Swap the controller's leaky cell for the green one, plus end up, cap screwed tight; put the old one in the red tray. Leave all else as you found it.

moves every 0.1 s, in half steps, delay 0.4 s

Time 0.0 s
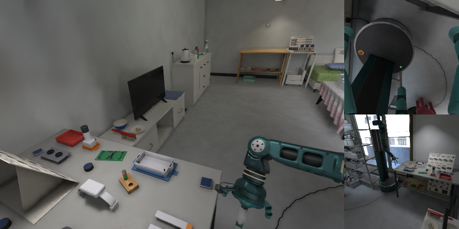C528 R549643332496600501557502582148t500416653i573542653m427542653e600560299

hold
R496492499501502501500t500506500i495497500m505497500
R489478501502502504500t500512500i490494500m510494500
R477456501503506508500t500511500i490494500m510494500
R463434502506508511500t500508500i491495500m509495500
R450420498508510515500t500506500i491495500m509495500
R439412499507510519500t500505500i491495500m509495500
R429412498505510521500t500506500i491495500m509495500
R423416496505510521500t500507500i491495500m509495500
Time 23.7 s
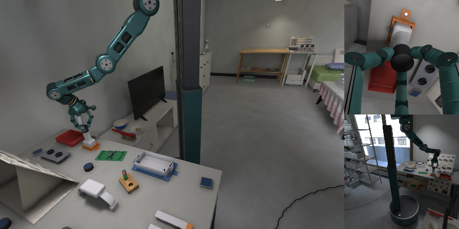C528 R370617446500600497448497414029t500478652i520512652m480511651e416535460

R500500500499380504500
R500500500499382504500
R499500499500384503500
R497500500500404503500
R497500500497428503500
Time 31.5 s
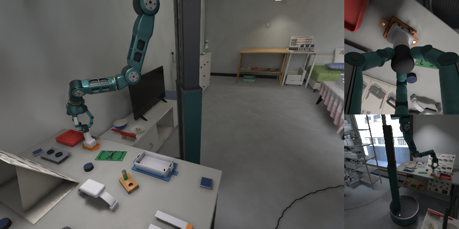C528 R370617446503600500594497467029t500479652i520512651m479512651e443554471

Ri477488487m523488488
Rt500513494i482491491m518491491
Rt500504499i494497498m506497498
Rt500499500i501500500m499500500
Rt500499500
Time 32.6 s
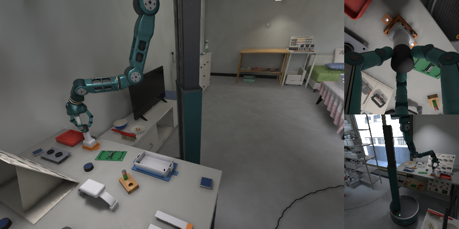C528 R370617446502600499598497481034t500476652i523513652m477513652e445555472

R497500500501616499500i501501501m499500501
R499498501501616499500
R500500500500618500500t500499500
R500498500500618500500
R500498500500618497500
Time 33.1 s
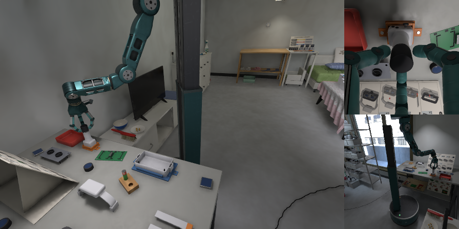C528 R370617446501600497549497413041t500471652i525514652m475515652e436551465

R499498501500616497500
R499500501499616499500
R500500500500618500500
R501498501500618500500
R499498501499618499500
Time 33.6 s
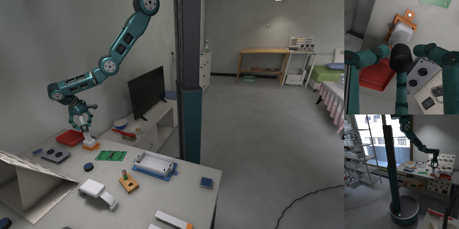C528 R370617446498600498446497416043t500470652i526515652m474515652e419538459

R500500500497618500500
R497500500499618501500
R501502501499616501500
R500502500499618501500
R500500500499618501500
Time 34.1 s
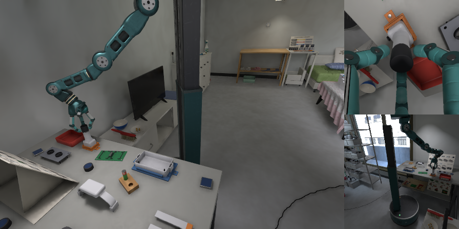C528 R369617446498600501400498508043t500470652i526515652m474515652e411533465

R500500500499618501500
R501500501499618501500
R501500501499618501500
R500500500500614503500
R499500499500596503500
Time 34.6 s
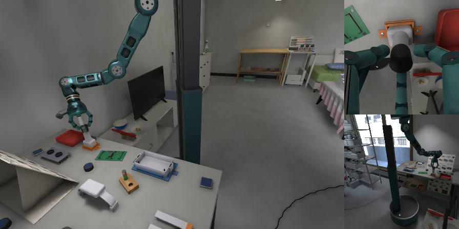C528 R369617446500600503459497591043t500470652i526515652m474515652e424546474

R499500499500572503500
R501502499500540503500
hold
R501500501500502500500
hold
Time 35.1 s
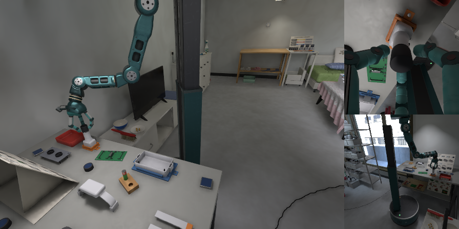C528 R369617446502600502553497585043t500470652i526515652m474515652e440555477

hold
Rt500502500i498499500m502499500
R500500500500498500500t500504500i496497500m504498500
Rt500504500
R500500500500494500500t500504500i496497500m504498500
R500500500500472500500t500504500i496497500m504498500
R500500500501446499500t500504500i499500500m501499500
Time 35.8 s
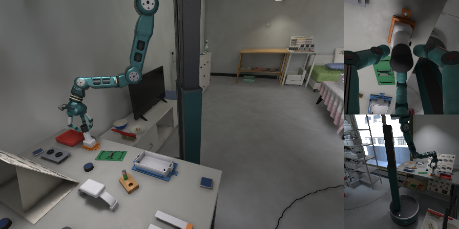C528 R370617446502600502563498578042t500471652i525515652m474515652e443556477

R500502500501416499500t500503499i494496497m505497498
R500502500500394500500t500510495i485491492m514492493
R500500500500384500500t500517491i476486486m523487487
R499500501500382500500t500518491i476486486m523487487
R499498499499382499500t500517492
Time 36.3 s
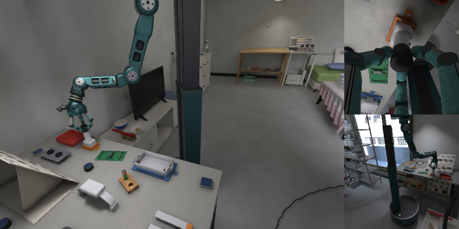C528 R370617446501600503545497589033t500475653i522513653m478513653e441555477

R499498499500384497500
R500498500501382499500
R500498500500384500500
R500498500500384500500
R500498500501382499500
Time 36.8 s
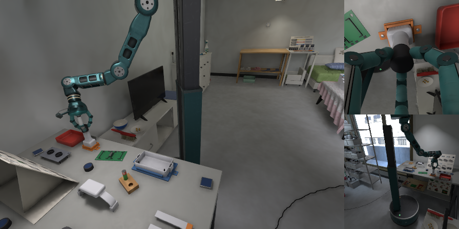C528 R370617446498600502447497585029t500477651i520512652m480512651e425546474

R500498500501382499500
R499498499500382500500
R499498499501382501500
R501498499501382501500
R501498499500382500500
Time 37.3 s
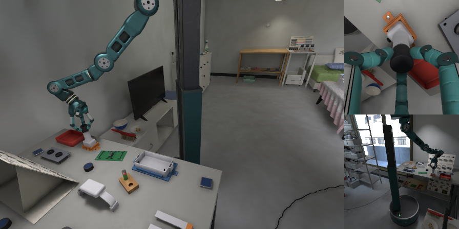C528 R370617446497600500400497494029t500477651i520512652m480512651e411533465

R500498500500382500500
R500500500500382503500
R501500499500382503500
R500500500500382503500
R500498500499382501500
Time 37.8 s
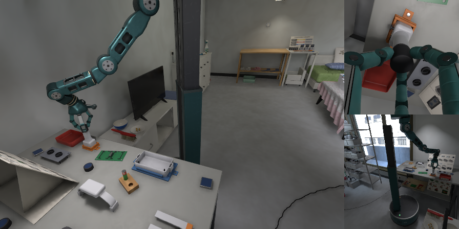C528 R370617446500600497458497409029t500477651i520512652m480512651e419538459

R501498501500382500500
R500498500499386501500
R500498500499404501500
R500496500499428501500
R500492500499460501500
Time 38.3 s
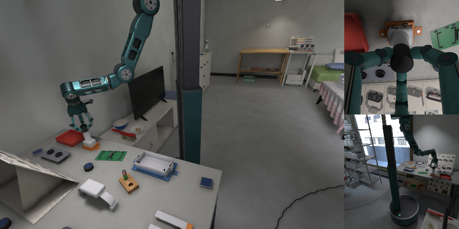C528 R370617446502600498561497421029t500477651i520511652m480512651e436551465

R500490500
R501490501
R501490501
R500494500
hold
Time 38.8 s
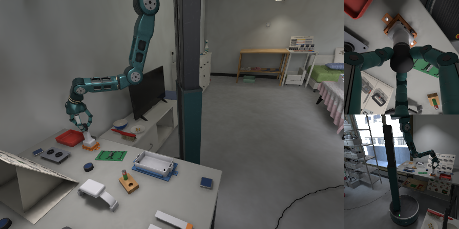C528 R369615446503600500599497484029t500477651i520511652m480512651e445555472

hold
R504484496500498503500
R512470489498496509500
R538472464490488526500
R568482440482478541500
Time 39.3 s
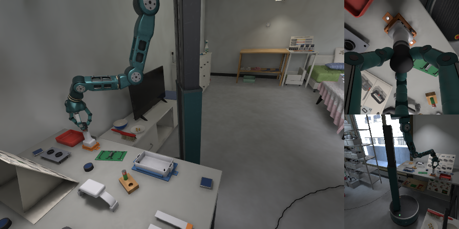C528 R370613446503600500599497485029t500477651i519511652m480511651e445556473

R585490426477472547500
R588496420474470544500
R585502418480466528500
R582510415491466510500
R575528417497466500500
